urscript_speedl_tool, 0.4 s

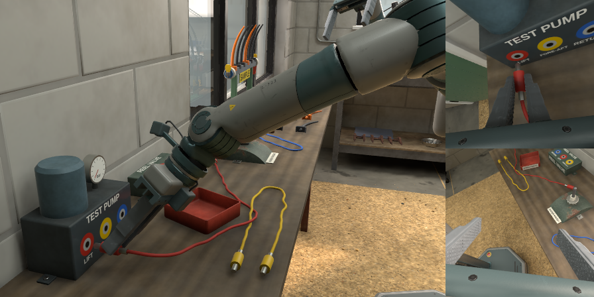R 386 49 1372, -34 68 -65, -64 33 69, 128. L -180 379 628, -66 74 -11, 28 38 88, 17. Camera 438, 0 31 95, 100 -1 0

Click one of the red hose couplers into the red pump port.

speedl(in_tool([0.000, 0.000, 0.000, 0.00, 0.00, 0.00]), a=5) # right
rq_move(0) # right
speedl(in_tool([0.040, 0.002, 0.033, 0.00, 0.01, -0.04]), a=5) # left
rq_move(255) # left
